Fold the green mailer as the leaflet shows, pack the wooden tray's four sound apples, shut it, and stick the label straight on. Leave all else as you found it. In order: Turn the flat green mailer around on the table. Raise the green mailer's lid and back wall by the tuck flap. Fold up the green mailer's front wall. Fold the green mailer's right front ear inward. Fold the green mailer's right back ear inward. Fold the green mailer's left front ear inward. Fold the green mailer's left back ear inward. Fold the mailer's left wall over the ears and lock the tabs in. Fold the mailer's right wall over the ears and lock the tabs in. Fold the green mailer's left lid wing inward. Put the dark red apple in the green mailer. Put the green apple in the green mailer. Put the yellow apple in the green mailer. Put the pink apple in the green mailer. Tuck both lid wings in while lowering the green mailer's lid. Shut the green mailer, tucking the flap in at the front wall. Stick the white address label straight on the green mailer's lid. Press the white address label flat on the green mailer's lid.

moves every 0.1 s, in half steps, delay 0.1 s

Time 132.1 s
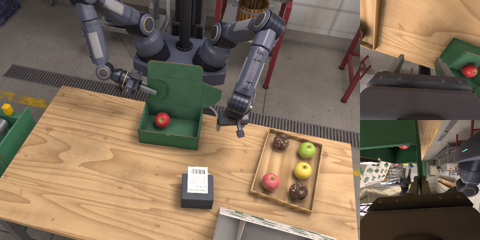C550 R480769513592534482518502598008e409682560 L564781470500597525401503490084e588687520

L645512481486486498500
L643512480486486498500
L645512481486488498500
L642510482486488498504
L645512481486486498500
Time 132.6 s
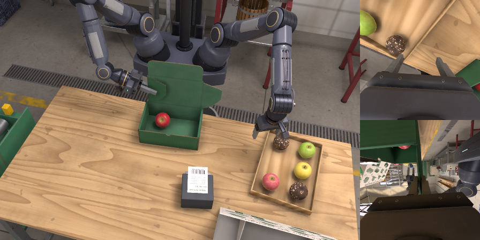C550 R480769513592534482518502598008e409682559 L597784465499599514402502480091e598688526

L640510481486486496500e545536506
L628510485488488497500
L614508487490490498503
L601508486490490498500
L588506487490492498500
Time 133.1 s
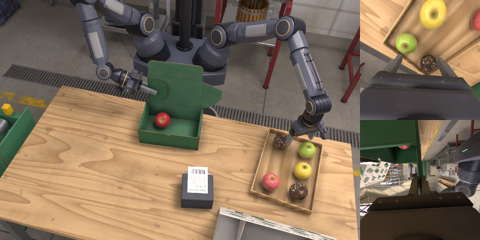C550 R481769513592534482518502598008e409682560 L633787460500600503405501468094e610698527

L558504492
L522500499496498498500
hold
hold
L497498501500500500500
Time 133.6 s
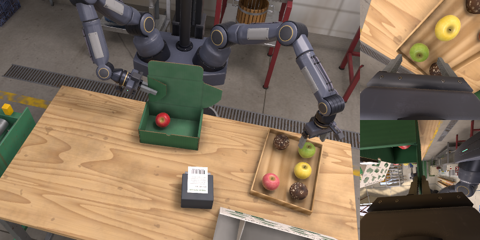C550 R481769513592534482518502598008e409682559 L641788459500600500406500466094e612701527

hold
L499512502
L503536503
L504558506
L504564506
L501558503500500500467
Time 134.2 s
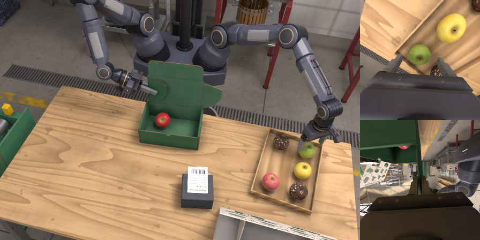C550 R481770513592534482518502598008e409682560 L641796459500600500406500466094e613706525

L499550502
L497534501
L499516502
hold
hold
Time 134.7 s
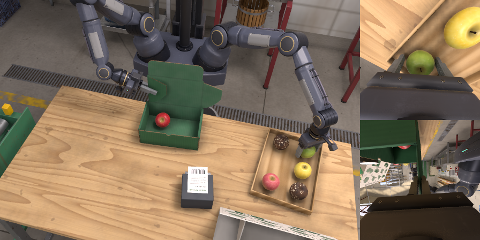C550 R481769513592534482518502598008e409682560 L641806459500600500406500466067e614711523

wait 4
L497494503
hold
hold
hold
L499468502
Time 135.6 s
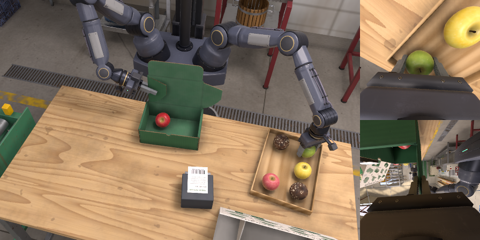C550 R481770513592534482518502598008e409682560 L641805459500600500406500466065e614710523

L497436501
L493406501
L481398505502502501500e485450520
L441412510506506500500e475442522
L399440518511510500500e466442514
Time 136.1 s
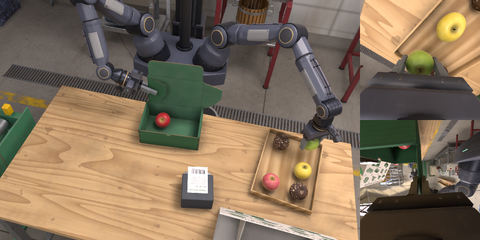C550 R481770513592534482518502598008e409682559 L640790459500600500406500466065e612702527

L367466522513514501500
L360478523514516502500
L355484525514516502500
L355486525514516502500
L355486523514514504500
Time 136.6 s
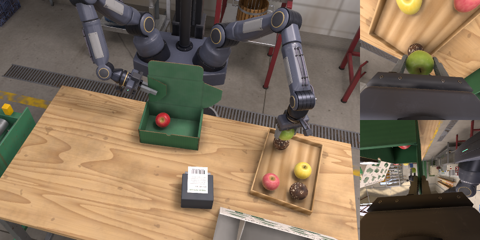C550 R481770513592534482518502598008e409682559 L605780465500599512402503479065e599687528

L360486523514514504500e464490483
L357484524514516502500e462496477
L357484524514516502500
L360486523514514502500
L357488524514514504500
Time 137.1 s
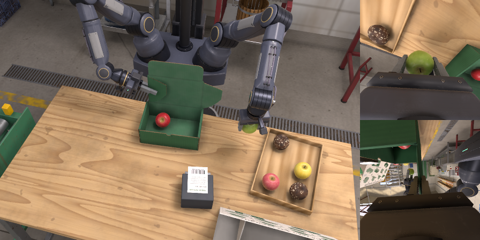C550 R481770513592534482518502598008e409682560 L572777470501597523400504491065e591685524

L360490528514516502500
L363494531514516502500
L369500532513514501500e444520459
L370502534512514503500e441524460
L373504538512514503500e434528461
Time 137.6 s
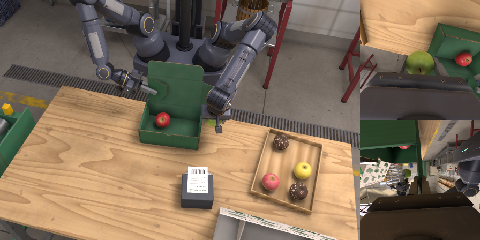C550 R481770513592534482518502598008e409682559 L533776478505593536400503507065e573689513

L377510539512512503500
L402530541510510502500
L436552544506508500500
L472568547504504502500
L495574543
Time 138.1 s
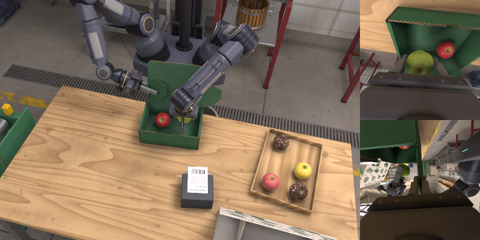C550 R480770513592534482518502598008e409682559 L508784489508590543401501516065e559696506

L508578538
L509576536
L507564534
L506550526500500500510e501524487
L503526514500500500509
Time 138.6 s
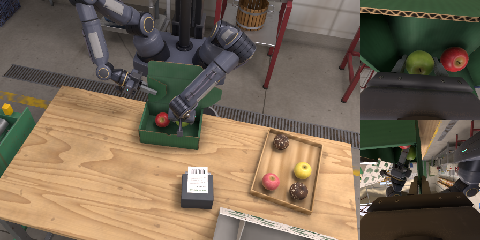C550 R480770513592534482518502598008e409682559 L510802498507590543401500516065e559701503

L501510507
hold
hold
hold
hold
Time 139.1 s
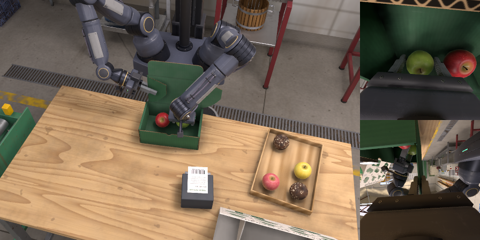C550 R480770513592534482518502598008e409682560 L510805499507590543401500516074e559702502

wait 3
L502500501
L502502501
hold
hold
L502498501
L501492498
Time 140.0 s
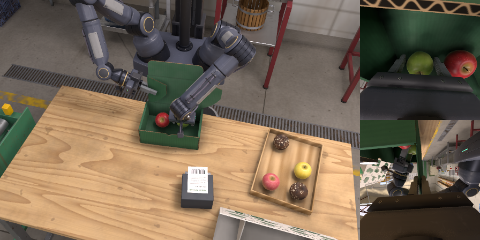C550 R480770513592534482518502598008e409682560 L510805499507590544401500516074e559703502

L498460484
L494426467
L493406456
L500408454498500499500
L533420449494494500500
